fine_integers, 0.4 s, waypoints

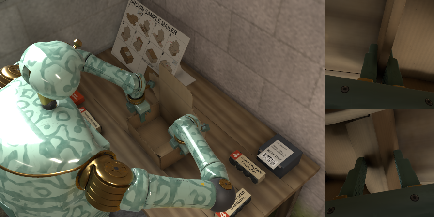R 451 -69 70, 12 32 -94, -10 -94 -34, 42. L 451 154 47, 8 -1 -100, -12 -99 0, 9. Base. Camera -156 -729 1283, 42 52 -74, 75 -66 -4
45123,-6947,6976,-27951,1686,-1495,4192,45095,15423,4742,31297,-1939,1195,882,0,0,0

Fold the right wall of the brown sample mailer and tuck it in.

45614,-6821,4475,-30556,1796,-3482,4180,45092,15449,4736,31330,-1991,1192,0,5,-5,-4
